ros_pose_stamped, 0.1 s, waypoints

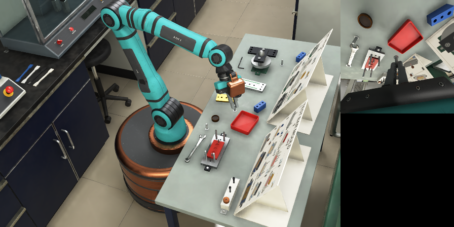R 501 -8 130, 45 -23 -86, 48 88 2, 6. Camera 1250 -1071 1370, -53 49 -69, 75 64 -13
pose: {position: {x: 0.5015, y: -0.0083, z: 0.1295}, orientation: {x: 0.242, y: 0.935, z: -0.058, w: 0.254}}
gripper: {position: 0.0065}

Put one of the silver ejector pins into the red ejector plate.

pose: {position: {x: 0.5148, y: -0.1193, z: 0.1179}, orientation: {x: 0.442, y: 0.858, z: -0.117, w: 0.234}}
gripper: {position: 0.0000}
